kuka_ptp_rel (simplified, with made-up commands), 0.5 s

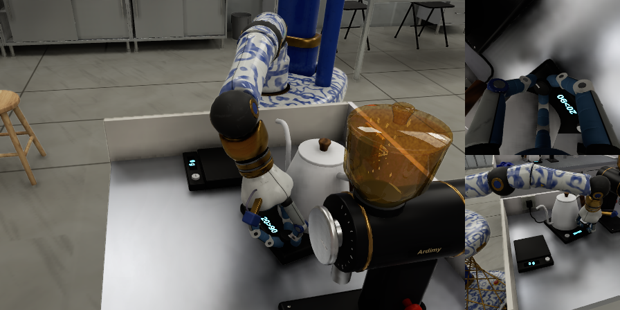R joints -23 73 -8 27 33 80 121, 648 333 41, -11 40 -91, -31 -88 -35, 19, tips 0 -18 145, 13 8 144, -15 11 146. Torso joints 471. Camera 1167 504 546, -74 -41 -53, -50 87 3

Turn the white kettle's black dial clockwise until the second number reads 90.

PTP_REL {A1 0.05, A2 0.74, A3 -0.02, A4 -2.01, A5 -0.07, A6 1.05, A7 0.72}
GRIP(22.9)
SET_thumb({thumb_x 0.0, thumb_y -18.9, thumb_z 7.7})
SET_index({index_x 17.5, index_y 9.7, index_z 9.4})
SET_middle({middle_x -19.3, middle_y 21.4, middle_z 13.8})
